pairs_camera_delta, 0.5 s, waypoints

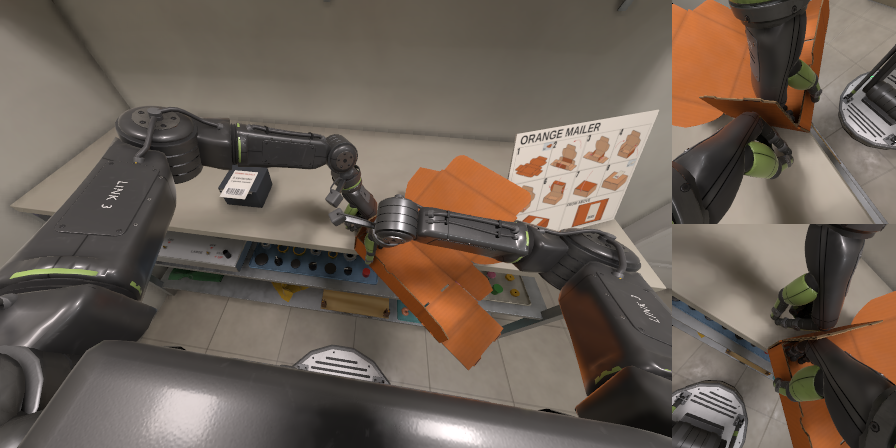R 85 87 573, -9 80 59, 17 -58 80, 45, tips 17 41 124, 15 102 124, 3 99 124, -14 103 123, -28 104 102. L 43 8 622, -30 55 78, -94 -32 -12, 0, tips 15 -41 124, 17 -52 126, 6 -44 68, -9 -40 60, -21 -40 55. Base. Head 8 54. Camera 1406, 0 -59 -81

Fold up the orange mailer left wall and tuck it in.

R: position x=-6 y=-5 z=+2 rotation rx=-1.6 ry=-0.5 rz=-3.6 grip=-2 thumb thumb_x=-3 thumb_y=+3 thumb_z=-1 index index_x=+1 index_y=+1 index_z=+0 middle middle_x=+1 middle_y=+2 middle_z=+0 ring ring_x=+1 ring_y=+2 ring_z=+0 little little_x=+0 little_y=+0 little_z=+0 | L: position x=+1 y=+10 z=-1 rotation rx=+1.9 ry=-2.1 rz=+3.9 thumb thumb_x=+1 thumb_y=-3 thumb_z=-1 index index_x=+0 index_y=+4 index_z=-1 middle middle_x=+0 middle_y=+0 middle_z=-1 ring ring_x=+0 ring_y=-1 ring_z=+0 little little_x=+0 little_y=-1 little_z=+0 | base forward=+0 left=+0 turn_left=+0.0
